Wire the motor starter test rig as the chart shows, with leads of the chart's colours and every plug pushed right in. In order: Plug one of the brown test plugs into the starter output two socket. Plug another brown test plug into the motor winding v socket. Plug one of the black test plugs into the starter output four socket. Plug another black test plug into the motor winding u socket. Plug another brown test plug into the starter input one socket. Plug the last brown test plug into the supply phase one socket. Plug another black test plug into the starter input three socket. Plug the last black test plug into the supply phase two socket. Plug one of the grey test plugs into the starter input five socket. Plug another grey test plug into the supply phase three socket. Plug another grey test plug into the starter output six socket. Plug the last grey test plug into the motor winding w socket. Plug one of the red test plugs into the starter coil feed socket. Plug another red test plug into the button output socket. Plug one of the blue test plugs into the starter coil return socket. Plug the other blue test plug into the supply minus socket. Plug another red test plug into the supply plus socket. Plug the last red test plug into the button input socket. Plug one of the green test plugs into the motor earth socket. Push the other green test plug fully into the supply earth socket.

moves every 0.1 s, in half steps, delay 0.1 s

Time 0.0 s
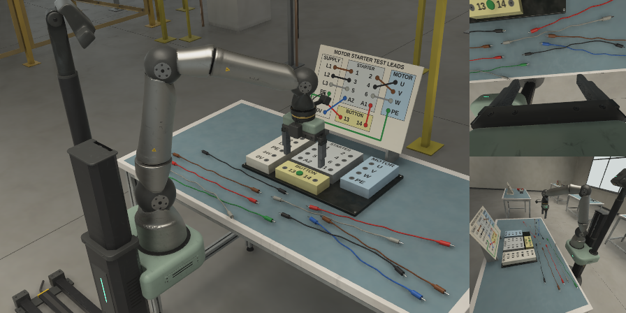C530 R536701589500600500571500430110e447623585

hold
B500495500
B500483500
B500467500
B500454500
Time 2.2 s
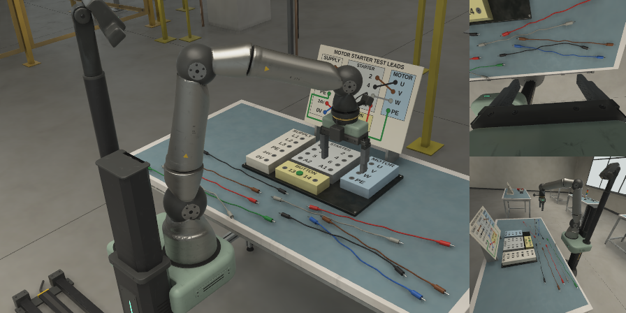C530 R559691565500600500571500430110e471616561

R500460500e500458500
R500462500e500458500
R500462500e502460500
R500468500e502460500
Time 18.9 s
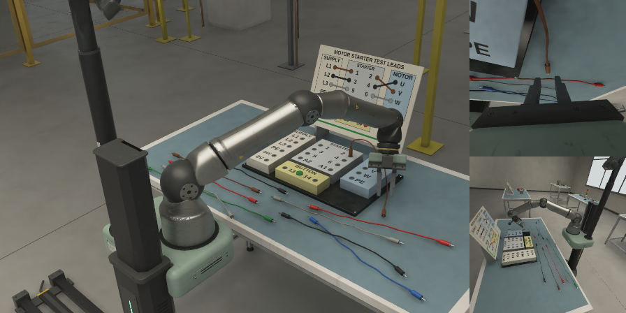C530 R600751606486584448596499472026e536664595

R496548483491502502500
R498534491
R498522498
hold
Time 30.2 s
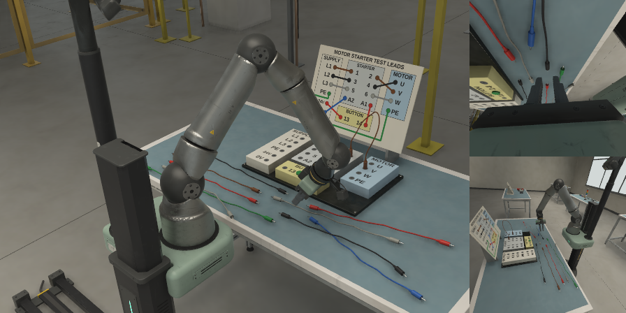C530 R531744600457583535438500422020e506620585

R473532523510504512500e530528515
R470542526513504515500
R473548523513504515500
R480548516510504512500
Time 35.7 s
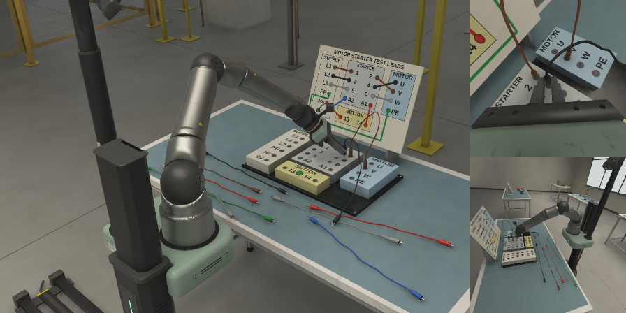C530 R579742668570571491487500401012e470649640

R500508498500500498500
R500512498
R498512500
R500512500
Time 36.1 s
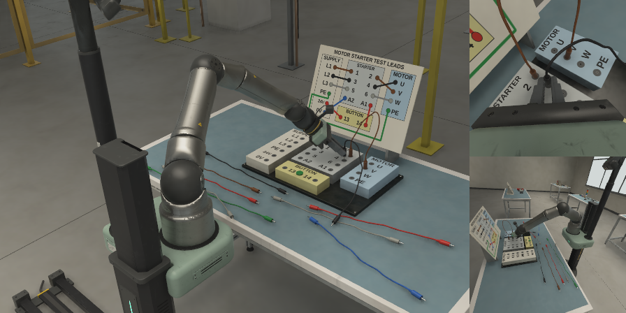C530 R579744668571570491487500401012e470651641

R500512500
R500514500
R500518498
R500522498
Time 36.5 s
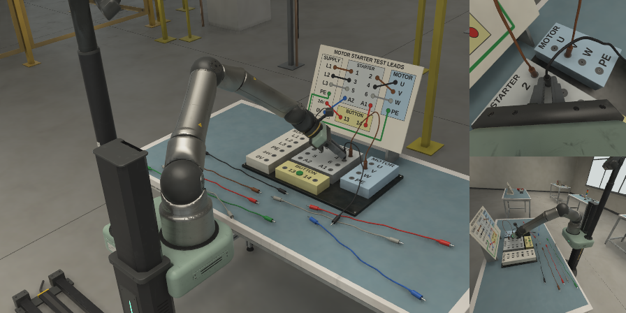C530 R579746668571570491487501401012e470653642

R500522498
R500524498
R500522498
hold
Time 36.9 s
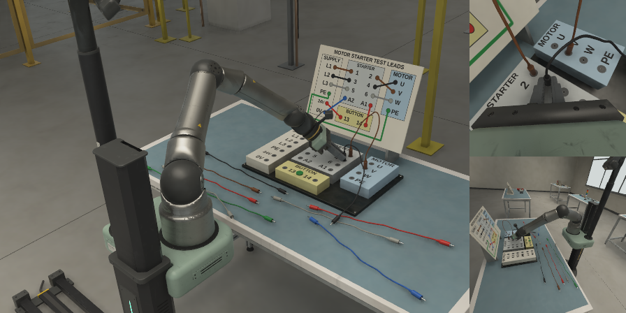C530 R579748668572569491487501401012e469655644

R500518498
R500512498
R500506498
R500504498
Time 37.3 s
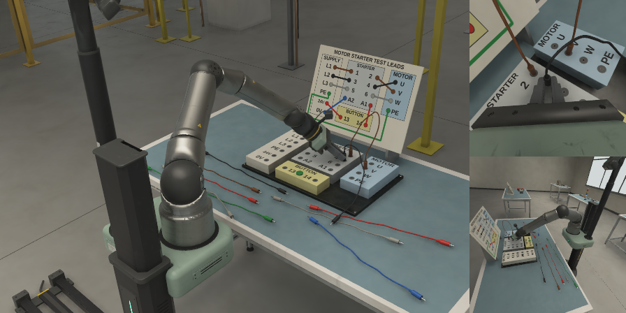C530 R579748668572569491487501401012e469655644

hold
hold
R500504498500500502514
R500504498500500502508
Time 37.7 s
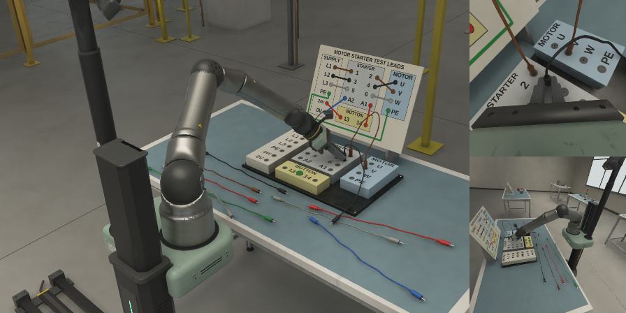C530 R579748668571570491487500401012e469655643

hold
hold
hold
hold
R491492502
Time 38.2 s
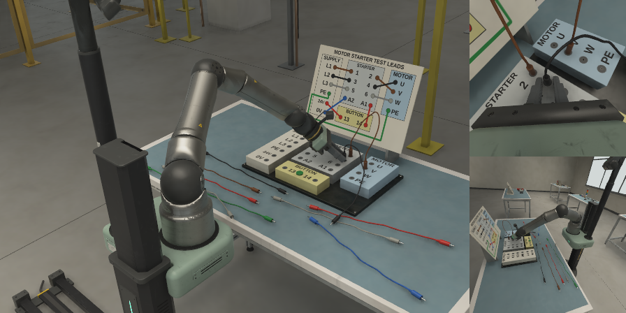C530 R579748668571570491487500401020e470655643

R481482502
R467466503500498502500
R454454504499496504500
R448446505501492513500
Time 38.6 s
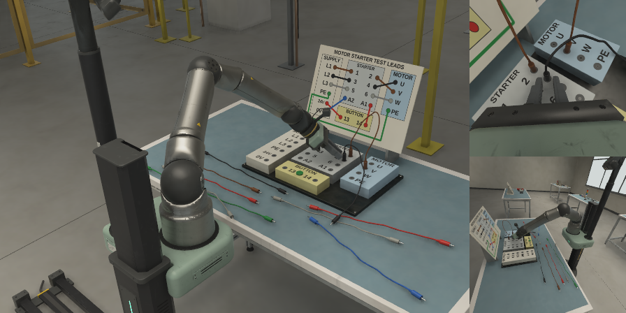C530 R575745668570571492488500401020e467651642

R447444501501486525500
R449444489501482531500
R449448479501480533500
R456458460499478533500
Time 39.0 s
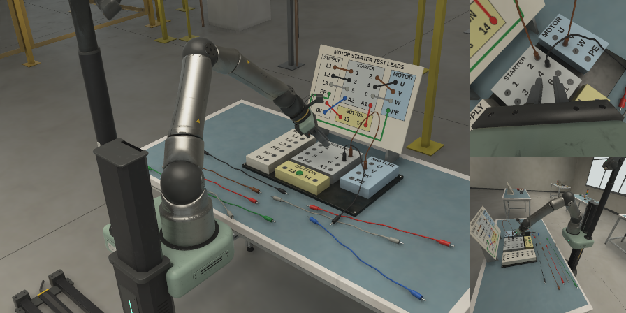C530 R563732668559581499498500400020e468631628

R466470441497478534500
R474484429497480534500
R482494424495480534500
R488500422493478533500
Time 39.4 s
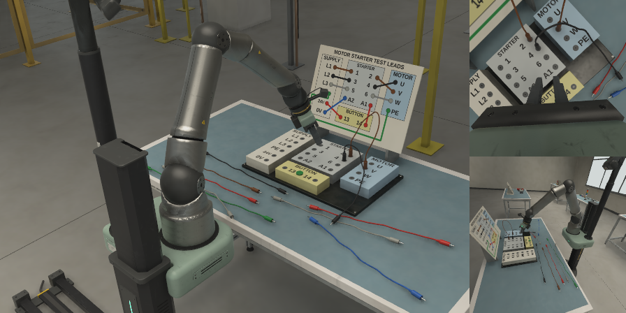C530 R555726656538592505514500401020e478616607

R493504421493478533500
R499508420493478533500
R503510421491480533500
R511510422489480532500
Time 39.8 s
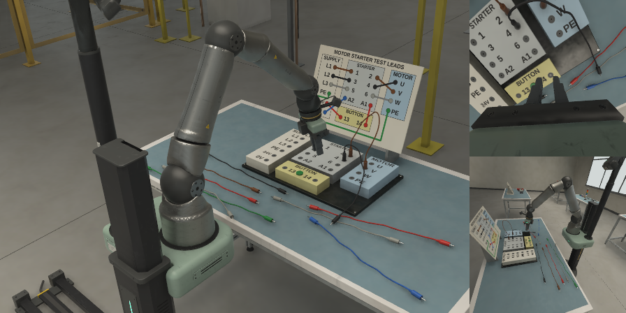C530 R553726639514599504531500405020e488613594

R517510422487478530500
R525510424485478530500
R532510429485480530500
R539516433483480529500
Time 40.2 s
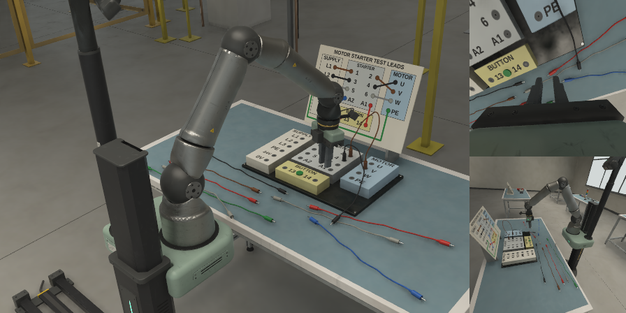C530 R556728622491599495546500411020e498616589

R543522436482478527500
R540534447482478525500
R534546458480480524500
R522550474478480524500
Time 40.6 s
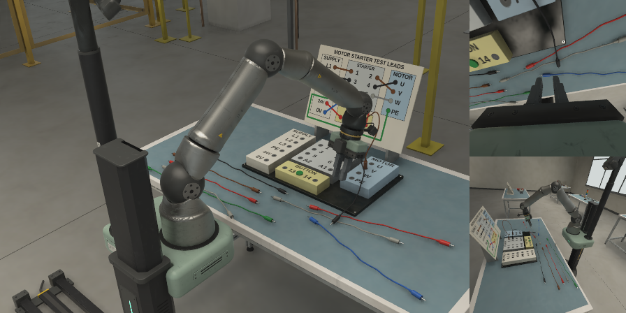C530 R565733609472594480559500420020e513627590

R511546488481480520500
R503532497486486515500
R502520498490492510500
R502510498
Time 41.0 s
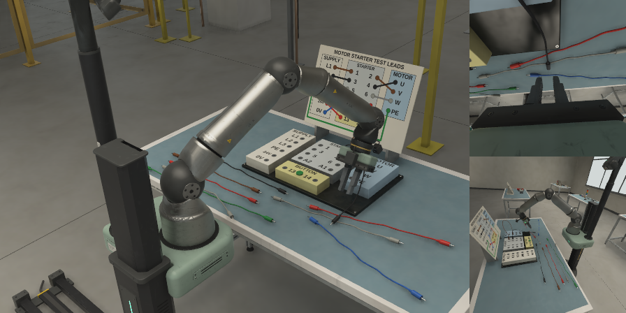C530 R568742605462585463570500428020e522641596

R500504500498498500500
hold
hold
R488512487
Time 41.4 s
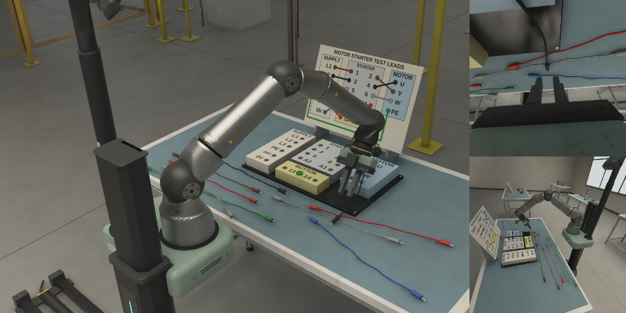C530 R569744605461583460571500430020e523643598

R474526476500502502500
R466542468
R468554468498502502500
R476554476
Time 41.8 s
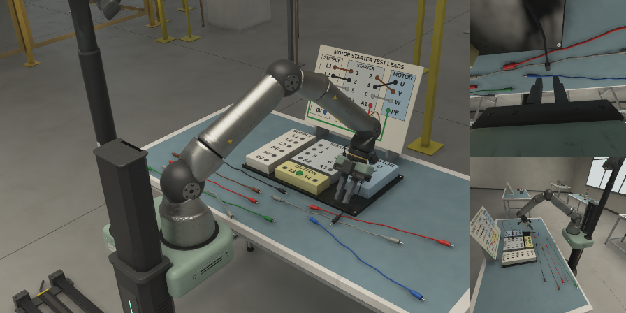C530 R564749601460583461571500429020e523642597

R486546487500502500500
R493532494
R497520497
R500510500
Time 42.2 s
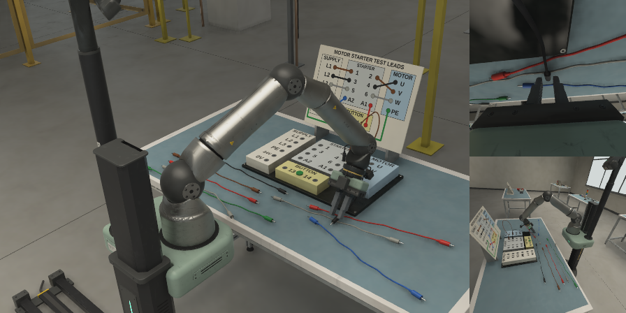C530 R560759597459582460570500428020e525646597

hold
hold
R500500500500500500480
hold
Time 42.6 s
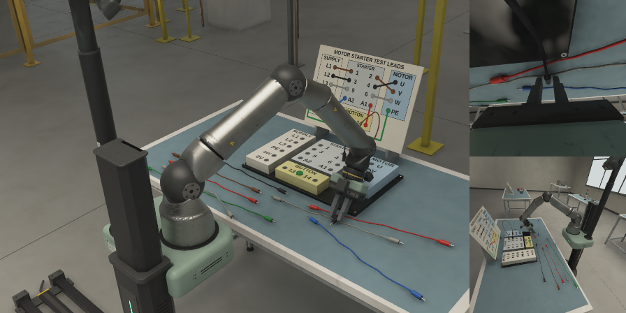C530 R560760597460582460570500428020e526646597

hold
hold
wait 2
R500488500
R502472500502498498500
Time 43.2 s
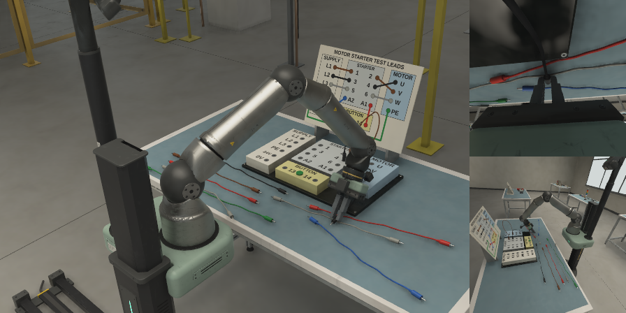C530 R560760597459582460570500428012e526646597

R503450503508492493500
R505432505513484488500
R512422511517480485500
R522422513520478484500
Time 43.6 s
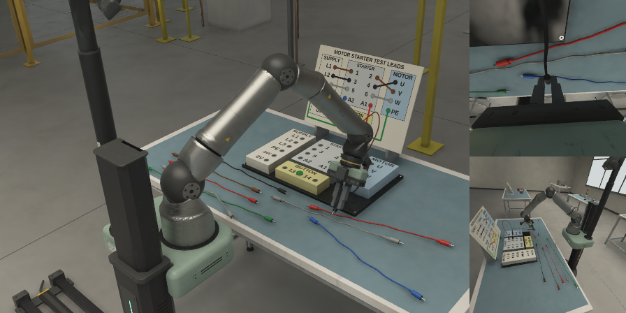C530 R561748598468588464575500434012e520637594

R533426517522476484500
R540432521522476484500
R550444523524476485500
R558456527525476487500
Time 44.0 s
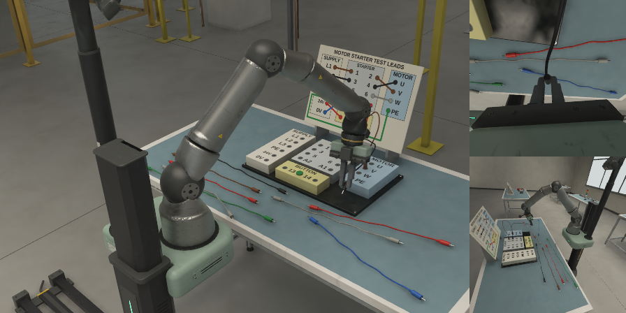C530 R569732602485596475586500449012e511624587

R561466530525476487500
R565474532525478487500
R567480533527478489500
R567486533526476491500
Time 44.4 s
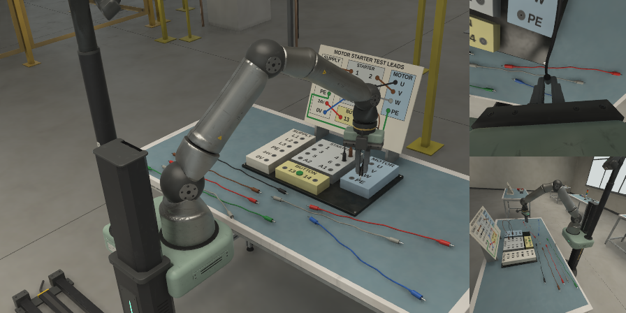C530 R583725609497600492594500465012e511623582

R566490537528476492500
R563494540528476494500
R560498544528476494500
R555504549528476496500
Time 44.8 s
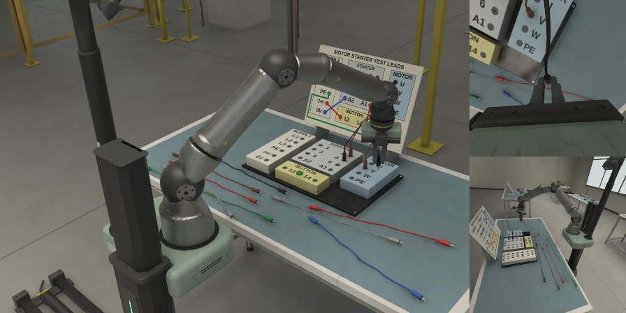C530 R597723617502599512599500483012e519628576

R545506557529478496500
R534510563529478498500
R520510570529476500500
R509514573529476500500
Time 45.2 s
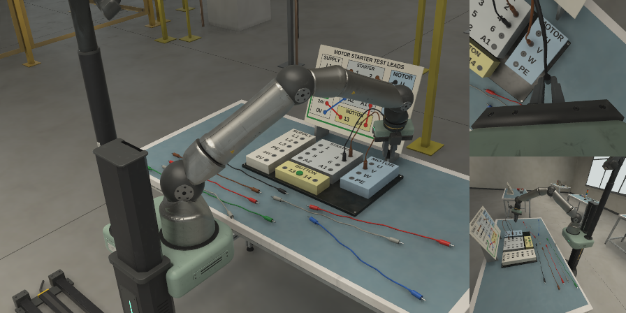C530 R606724630499594533600500501012e528638573

R500516574528476502500
R493518572528476504500
R485524570527476506500
R482528566529478506500
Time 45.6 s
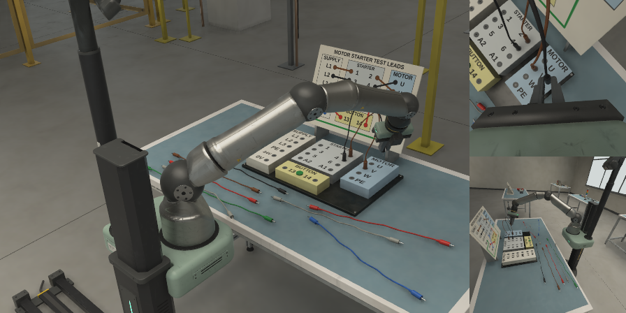C530 R605728646489585551598500520012e536649573

R484534556527478506500
R484538546525478507500
R487540532517484506500
R492536519511492504500
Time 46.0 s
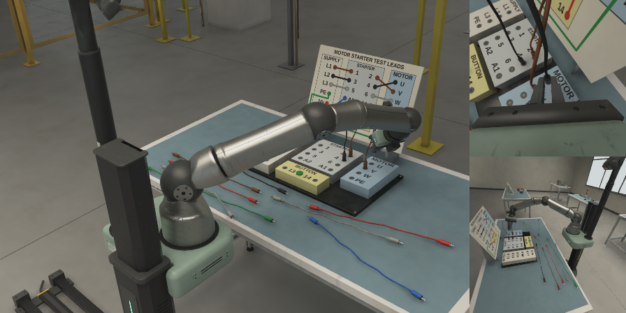C530 R602736657476573563593500536012e542664574

R496526507505496503500
R500518502502498500500
hold
hold
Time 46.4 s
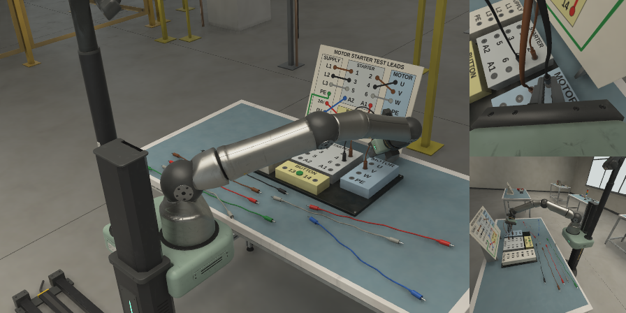C530 R601741659473571565592500539012e544671575

hold
R500508500
R500514500502500502500
R500516500
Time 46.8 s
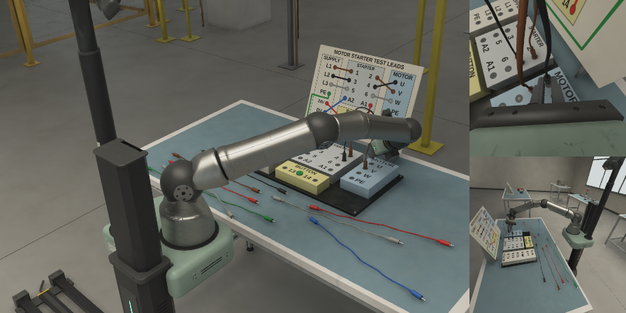C530 R601742659473571565592500539012e544672575

R500512500
R500510500
R500512500
R500514500
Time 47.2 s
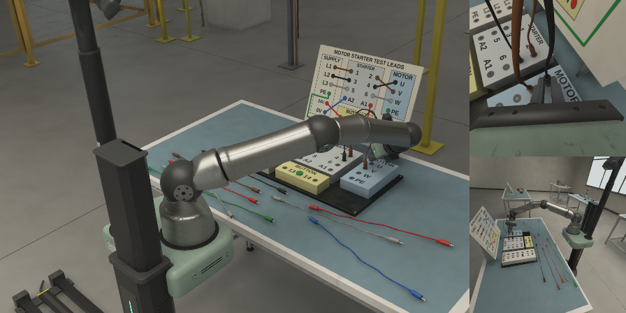C530 R601745659472570566592500539012e545674575

R500518498
R500522498
R500522498
R500524498
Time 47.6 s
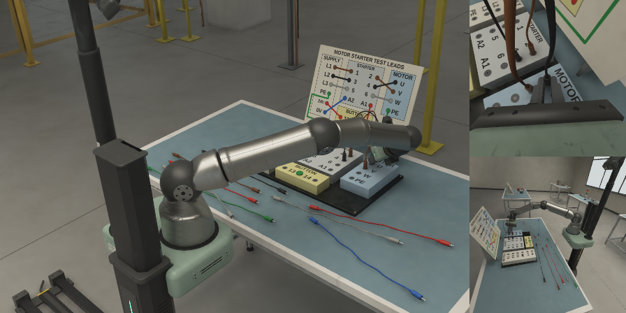C530 R601747659472569567592500539012e545676575

R500524498
R500522498
R500520498
R500514498
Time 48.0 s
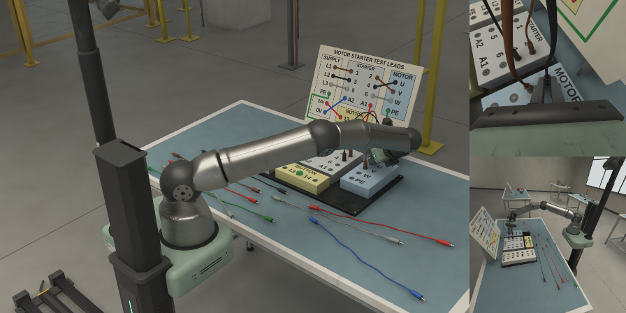C530 R601748659472568567592500539012e546677575

R500506498
hold
hold
R500506498496500499515
